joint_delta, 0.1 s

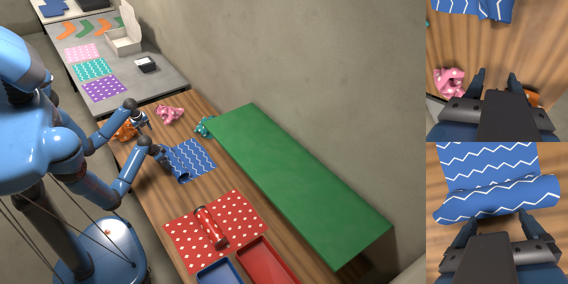R joints -34 10 102 -14 -92 32, 512 15 72, 42 0 -91, -1 -100 0, 93. L joints 8 8 115 2 -108 -97, 506 267 107, 26 0 -97, -97 0 -26, 52. Torso joints 672. Base. Camera 139 -1033 1348, 38 58 -72, 85 -53 2

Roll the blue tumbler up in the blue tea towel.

R503505495501501497500 L500500499500500500500 B500500500
